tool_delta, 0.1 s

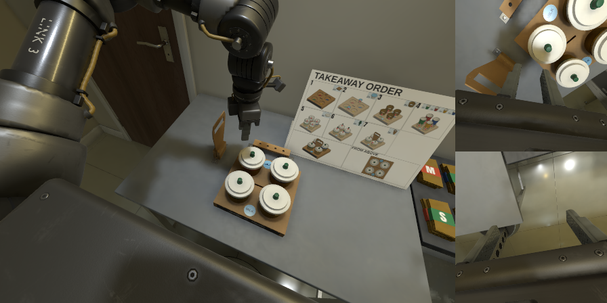R 578 319 -4, 0 100 0, 92 0 -39, 110. L 47 390 372, 1 100 0, 13 0 -99, 33. Base. Head 23 53. Camera 1379, 0 79 61, 100 0 0

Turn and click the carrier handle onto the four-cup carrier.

R500499500 L490490490500500482500 B500500500
